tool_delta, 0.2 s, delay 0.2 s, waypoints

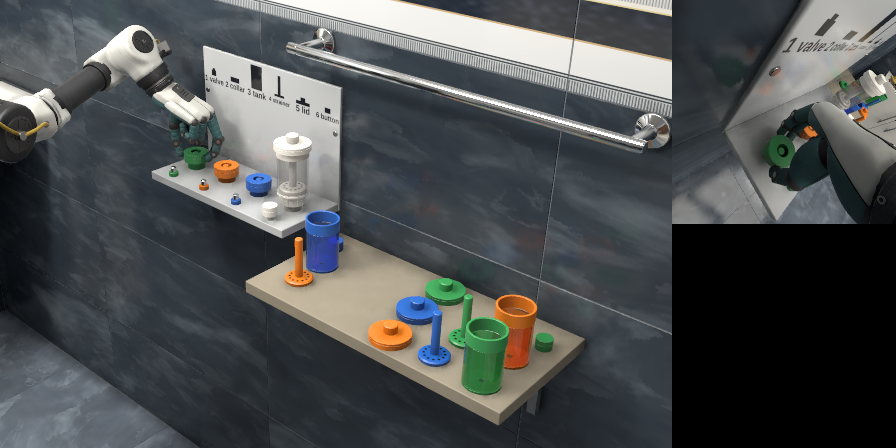R -256 668 1578, 0 100 1, 98 0 -21, 42, tips 12 18 124, 24 75 126, 6 75 126, -9 40 59, -22 40 53. Base. Camera 760, 1 46 89, 100 -2 0

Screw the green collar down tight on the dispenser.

R500500500499499503510t502496500i500505500m500507500r500500505l500500502 B500500500
